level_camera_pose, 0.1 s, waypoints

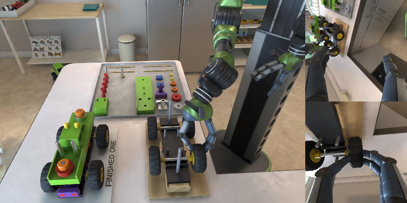R 140 535 440, 4 87 -49, 100 -1 7, 26, tips 0 -22 144, 12 21 146, -12 21 146. L 422 467 681, -66 72 -23, 68 69 23, 126, tips 0 75 145, 12 -74 147, -12 -74 147. Base. Camera 1567, 0 63 78, 100 0 0
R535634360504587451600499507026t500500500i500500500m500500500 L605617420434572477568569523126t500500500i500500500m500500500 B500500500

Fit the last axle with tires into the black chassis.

R535634360503587451600500507011t500525490i500479492m500481493 L605617420434572477568569524126
